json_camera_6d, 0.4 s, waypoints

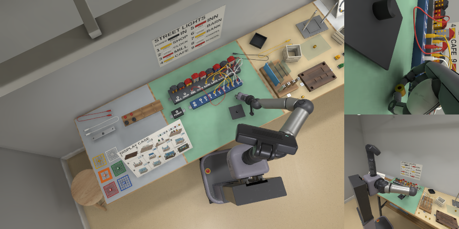R 484 -127 1745, 26 -24 94, -93 -31 18, 5, tips 14 26 90, 15 49 91, 6 38 54, -9 36 48. Base. Camera 1687, -9 -27 -96
{"arm": {"position": [0.484, -0.127, 1.745], "rotation": [-0.249, 0.921, 0.301, -0.934, -0.311, 0.177], "gripper": 0.005, "thumb": [0.014, 0.026, 0.090], "index": [0.015, 0.049, 0.091], "middle": [0.006, 0.038, 0.054], "ring": [-0.009, 0.036, 0.048]}, "base": [0.000, 0.000, 0.000]}

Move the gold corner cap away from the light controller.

{"arm": {"position": [0.484, -0.127, 1.746], "rotation": [-0.251, 0.920, 0.302, -0.934, -0.313, 0.175], "gripper": 0.011, "thumb": [0.014, 0.021, 0.091], "index": [0.015, 0.054, 0.092], "middle": [0.006, 0.038, 0.053], "ring": [-0.009, 0.036, 0.047]}, "base": [0.000, 0.000, 0.000]}
